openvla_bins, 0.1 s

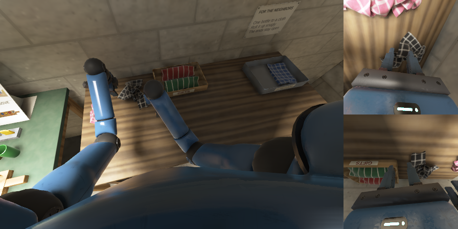R -86 -75 736, -8 9 99, -92 37 -10, 34. L -325 -134 767, -5 26 97, -19 -95 24, 36. Base. Camera 760, 0 -48 -88

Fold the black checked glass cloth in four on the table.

128 131 134 128 128 128 94 128 131 134 128 128 128 97 128 128 128
